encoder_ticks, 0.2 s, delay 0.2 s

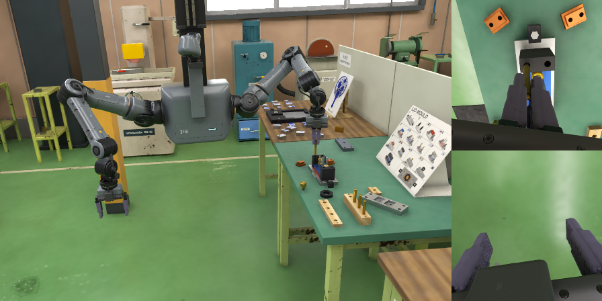R joints -36 127 8 124 -46 7 142, 363 -393 782, 0 0 -100, 0 -100 0, 94. L joints 34 134 -36 130 -70 30 90, 226 523 967, 0 0 -100, 34 94 0, 9. Torso joints 268. Base. Camera 1799 -88 1574, -93 11 -36, 14 99 -4
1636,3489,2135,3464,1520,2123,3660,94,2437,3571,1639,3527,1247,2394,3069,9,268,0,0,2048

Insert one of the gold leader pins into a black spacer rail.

1636,3489,2135,3464,1519,2123,3659,94,2440,3557,1615,3535,1259,2367,3075,0,268,0,0,2048
